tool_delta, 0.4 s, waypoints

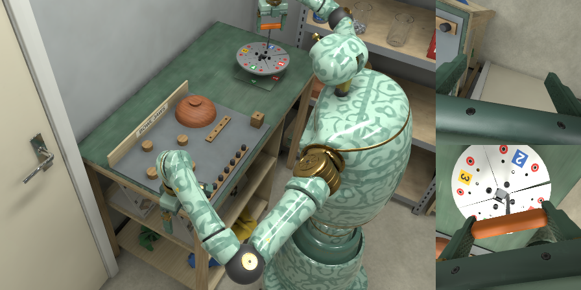R 236 948 1536, 0 100 0, 98 0 18, 89. L -90 1010 665, 1 100 0, -39 0 -92, 110. Base. Camera 1178, 2 74 68, 100 -2 0

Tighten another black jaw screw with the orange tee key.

R509499497500500410490 L500500500 B500500500
